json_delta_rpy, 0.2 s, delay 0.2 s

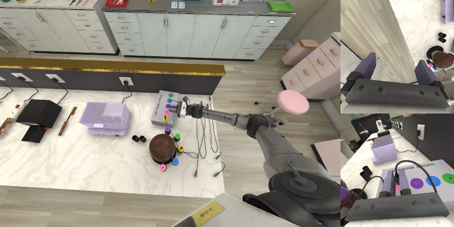R 542 -190 154, 61 78 -13, 79 -61 -2, 13. L 300 470 480, 0 0 -100, 42 -91 0, 94. Base. Head -26 64. Camera 216 -27 821, 40 -19 -90, -44 -90 0

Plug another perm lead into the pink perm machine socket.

{"right": {"position": {"x": 1.8, "y": 2.0, "z": -7.7}, "grip": 0.00}}
